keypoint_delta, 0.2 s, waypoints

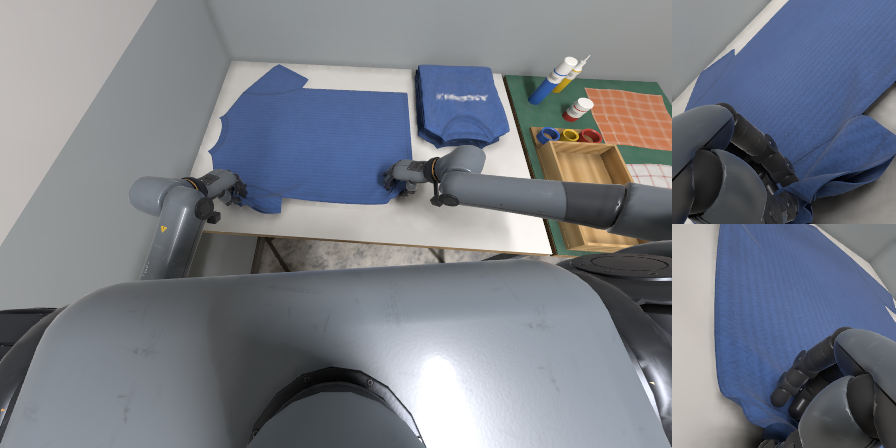R 189 613 356, -3 100 2, -82 -3 57, 28, tips 17 26 123, 26 70 124, 6 71 124, -15 72 121. L -277 565 298, 1 100 3, -33 3 -94, 0, tips 16 -45 121, 25 -58 124, 6 -58 123, -13 -54 121. Base. Head -3 69. Camera 630, 0 93 36, 100 0 0

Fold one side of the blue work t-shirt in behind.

R496503504492500503509501492t501510498i499494499m500496500r501493500 L500500500t505474486i498519492m500509496r500499500 B500500500
